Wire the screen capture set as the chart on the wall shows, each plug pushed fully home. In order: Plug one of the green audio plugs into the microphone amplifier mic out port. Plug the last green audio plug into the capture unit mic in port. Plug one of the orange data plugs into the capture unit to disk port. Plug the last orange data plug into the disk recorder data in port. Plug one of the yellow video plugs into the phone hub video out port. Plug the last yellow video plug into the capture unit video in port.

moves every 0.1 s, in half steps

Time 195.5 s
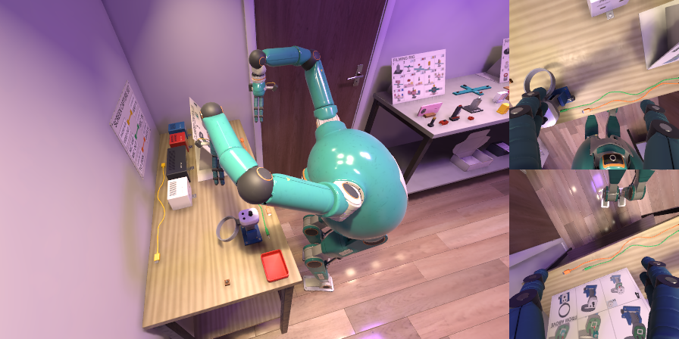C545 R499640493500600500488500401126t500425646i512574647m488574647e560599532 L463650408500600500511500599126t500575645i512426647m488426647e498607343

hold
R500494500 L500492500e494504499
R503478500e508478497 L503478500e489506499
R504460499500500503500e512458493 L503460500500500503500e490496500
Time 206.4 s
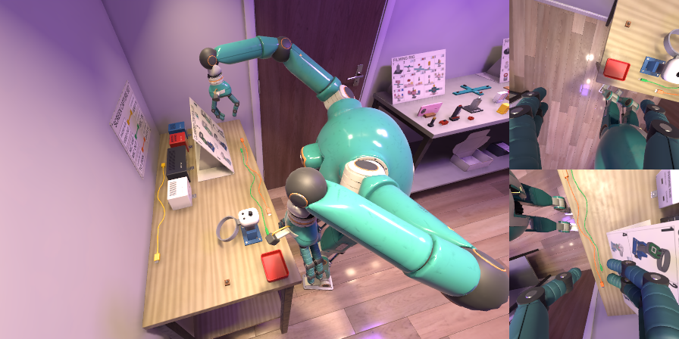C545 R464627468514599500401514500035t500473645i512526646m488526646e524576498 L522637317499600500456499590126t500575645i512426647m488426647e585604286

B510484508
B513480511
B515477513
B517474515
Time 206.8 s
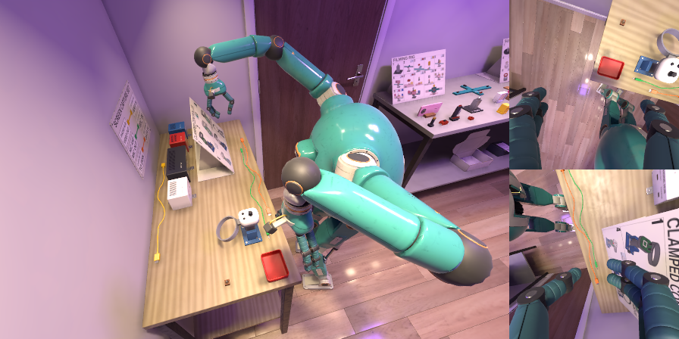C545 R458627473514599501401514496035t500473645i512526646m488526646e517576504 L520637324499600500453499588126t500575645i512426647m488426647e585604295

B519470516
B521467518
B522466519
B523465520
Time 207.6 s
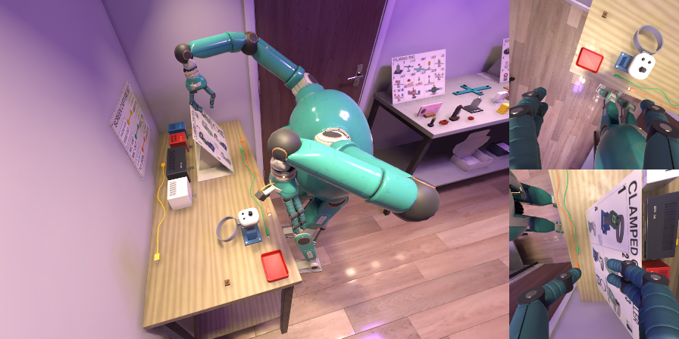C545 R436627488514599502402514486035t500473645i512526646m488526646e491576527 L515637347499600500443499582126t500575645i512426647m488426647e582604326

B524463521
B523464520
R500500500 B522466519
B520468517
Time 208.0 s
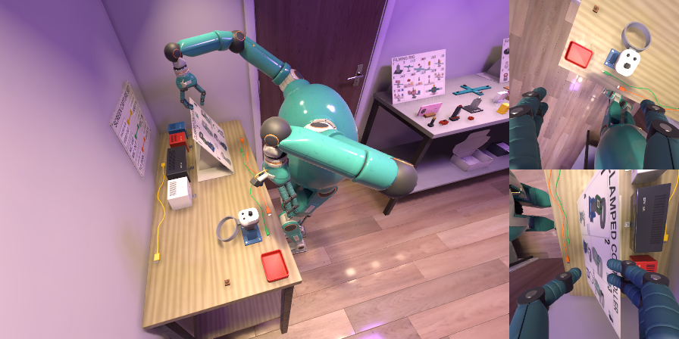C545 R422627496514599503403514479035t500473645i512526646m488526646e476576537 L510637360499600500438500578126t500575645i512426647m488426647e579604342

B519471516
B517474515
B515477513
B512481510
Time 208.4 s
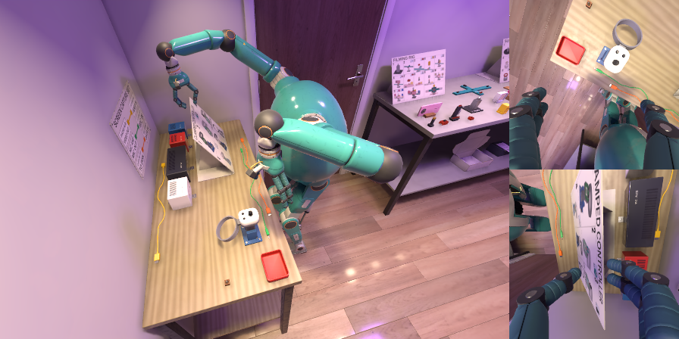C545 R413627501514599504404514475035t500473645i512526646m488526646e464576544 L507637369499600500435500576126t500575645i512426647m488426647e576604354

B509485508
B507489506
B504493504
hold
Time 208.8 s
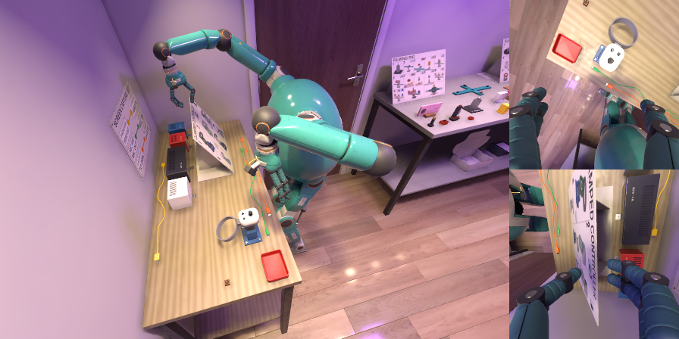C545 R410627502514599504405514474035t500473645i512526646m488526646e459576547 L505637372500600500433500575126t500575645i512426647m488426647e575604359

hold
hold
hold
hold
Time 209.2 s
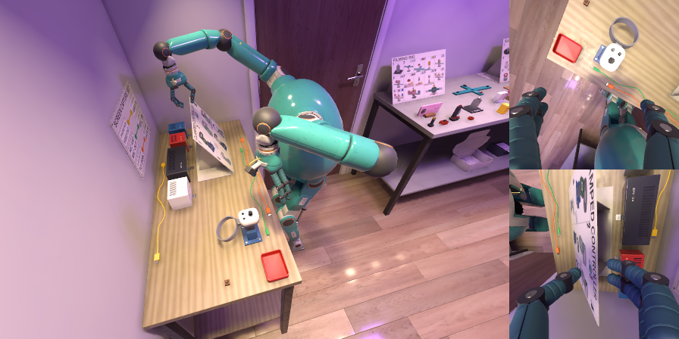C545 R410627502513599504405514474035t500473645i512526646m488526646e460576547 L506637371499600500433500575126t500575645i512426647m488426647e575604359

hold
hold
hold
R498516497502500493500t500503500i500496500m500496500
R496536495503502485500t500506499i500496499m500496499
